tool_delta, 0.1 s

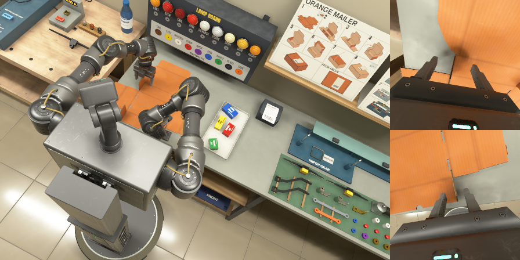R 72 1330 660, 18 88 44, 93 0 -37, 42. L -46 1332 981, -1 100 -3, 93 0 -37, 80. Base. Camera 1369, 16 88 46, 98 -18 0

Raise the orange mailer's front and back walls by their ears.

R500500500500500500460 L500500500500500500460 B500500500
